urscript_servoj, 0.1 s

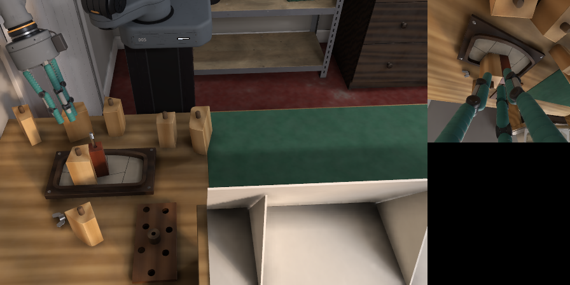R joints 48 -22 15 107 17 59 -133, 560 -170 1018, 35 30 -89, -91 35 -24, 27. Torso joints 732. Base. Camera 1332 154 1718, -69 3 -73, 4 100 -1
servoj([0.8369, -0.3873, 0.2687, 1.8711, 0.2930, 1.0349, -2.3252])
rq_move(202)
set_torso([0.732])
set_base([0.000, 0.000, 0.0000])

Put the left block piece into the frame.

servoj([0.9235, -0.3861, 0.1454, 2.0338, 0.3208, 1.0193, -2.3568])
rq_move(196)
